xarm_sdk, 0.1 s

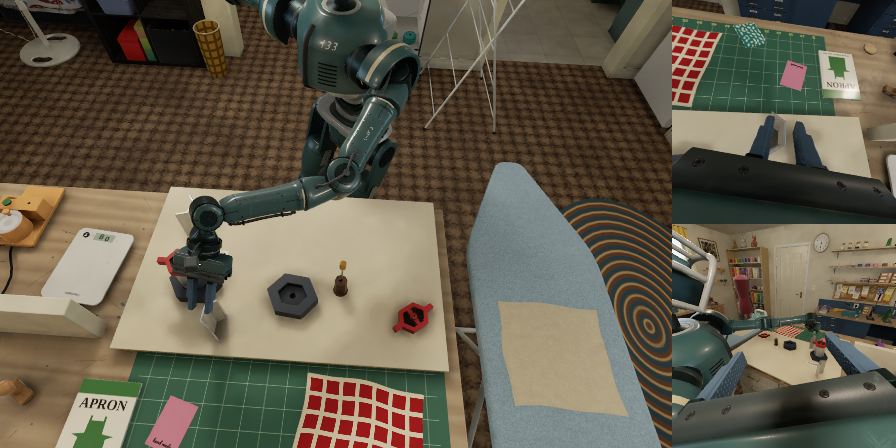R 288 -261 515, 27 96 -12, 94 -24 24, 110. L 728 350 185, 52 39 -76, 58 -81 -1, 27. Base. Camera 716 764 980, -37 -40 -84, -76 65 2
right.set_servo_cartesian([288.2, -260.6, 514.8, 116.1, -74.5, 139.0])
right.set_gripper_position(850)
left.set_servo_cartesian([728.4, 349.8, 184.6, -178.9, -40.8, 35.1])
left.set_gripper_position(210)
base.move(0.0, 0.0, 0.0)

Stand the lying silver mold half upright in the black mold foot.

right.set_servo_cartesian([288.2, -260.8, 515.1, 116.0, -74.5, 139.0])
left.set_servo_cartesian([732.2, 350.5, 183.9, -179.0, -38.3, 41.1])
base.move(-0.2, 0.0, 0.0)
